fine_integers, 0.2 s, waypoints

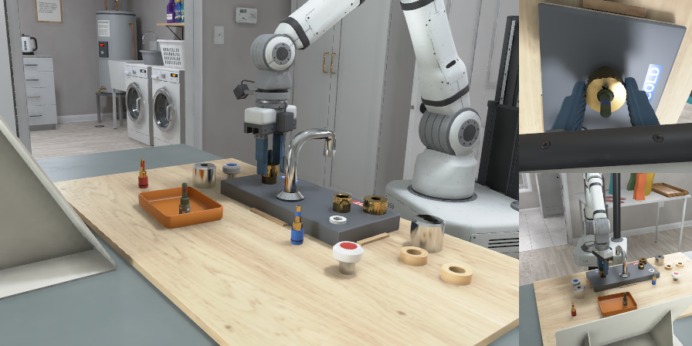R 533 115 876, -1 0 -100, -79 -62 1, 39. Camera 765 1055 1117, -21 -94 -26, -98 21 3
53331,11543,87598,28221,-13692,-135,3891

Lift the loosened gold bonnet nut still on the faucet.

53402,11450,87649,30751,-6469,-176,40
